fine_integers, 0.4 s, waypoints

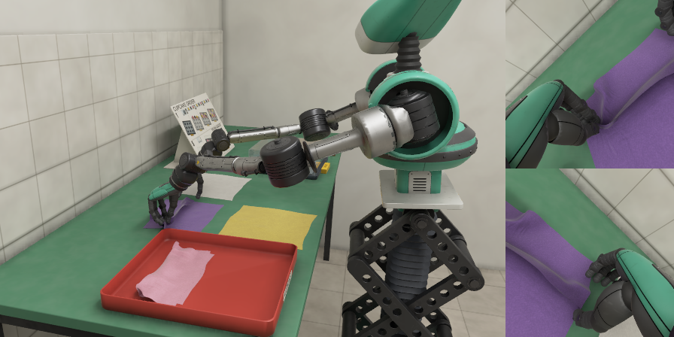R 689 -107 30, 3 1 -100, 99 11 3, 52, tips 15 13 124, 21 80 125, 3 80 125, -13 81 122, -28 83 109. L 685 91 26, 2 -2 -100, -99 13 -2, 0, tips 14 -40 125, 22 -51 126, 5 -50 125, -13 -47 122, -27 -49 109. Base. Camera 159 1251 585, 21 -93 -30, -97 -22 2
68880,-10716,3008,20875,23320,436,5242,1530,1289,12417,2117,8036,12514,349,8025,12515,-1253,8073,12156,-2766,8315,10946,68472,9101,2641,-20713,23613,-441,0,1415,-4006,12498,2179,-5078,12582,481,-5002,12501,-1271,-4713,12185,-2740,-4900,10913,0,0,0

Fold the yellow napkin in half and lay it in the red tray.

68893,-10752,2036,20920,23371,383,5234,1446,1255,12401,2113,8043,12511,353,8032,12511,-1239,7997,12145,-2784,8239,10914,68410,9069,1956,-20756,23631,-328,0,2022,-8083,10201,1832,-2719,11460,499,-3980,11933,-1270,-4735,12166,-2762,-4843,10875,-3,36,1
